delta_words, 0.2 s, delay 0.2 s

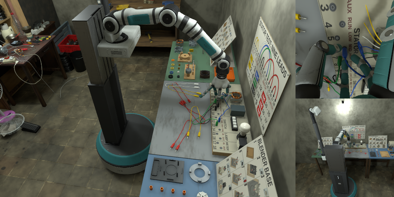R 392 949 1081, 1 100 -2, 37 -2 -93, 31, tips 0 -24 147, 113 -37 129, 13 19 147, -13 19 147, -109 -35 133. Base. Camera 1017, -5 66 75, 100 7 0

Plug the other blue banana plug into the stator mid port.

R left 1 up 1 near 2 tipaway 1 close 1t500501500i500500500m500499500r500500501l496499496 B500500500
